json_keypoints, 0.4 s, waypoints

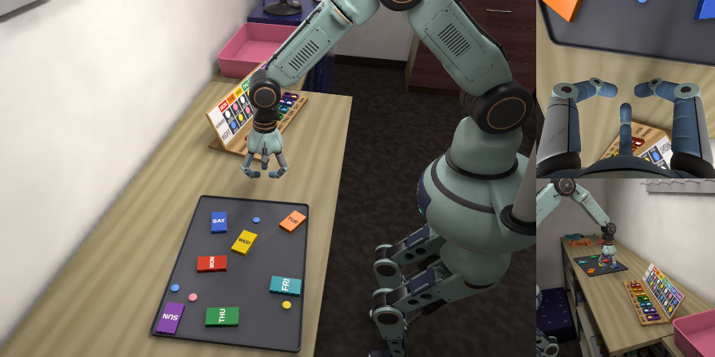R 494 108 69, 0 0 -100, 96 -29 0, 27, tips 0 -21 132, 18 11 132, -19 11 132. Base. Camera 305 907 741, 17 -75 -64, -98 -22 0
{"arm": {"points": [493.5, 108.1, 188.7, 471.5, 114.6, 68.6, 516.5, 101.2, 68.8], "thumb": [0.0, -21.0, 132.5], "index": [18.3, 11.1, 132.5], "middle": [-18.9, 11.2, 132.4]}, "base": [0.0, 0.0, 0.000]}

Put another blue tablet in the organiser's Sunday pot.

{"arm": {"points": [488.8, 220.3, 159.0, 466.6, 227.4, 39.0, 511.7, 213.9, 39.1], "thumb": [0.0, -20.3, 132.6], "index": [18.4, 11.2, 132.4], "middle": [-19.0, 11.1, 132.3]}}
